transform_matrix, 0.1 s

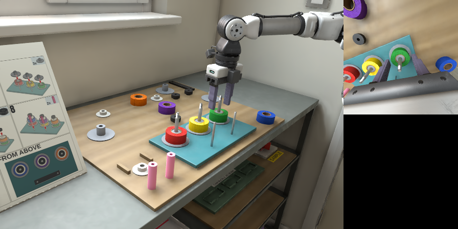R 615 -56 76, 1 0 -100, -14 -99 0, 58. Base. Camera 185 676 404, 59 -70 -41, -74 -67 7
matrix: 0.990 -0.140 0.011 0.615 -0.140 -0.990 -0.001 -0.056 0.011 0.000 -1.000 0.076; gripper: 0.058
base: 0.000 0.000 0.000

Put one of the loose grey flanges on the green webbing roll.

matrix: 0.990 -0.141 0.009 0.631 -0.141 -0.990 -0.001 -0.074 0.009 0.000 -1.000 0.113; gripper: 0.040
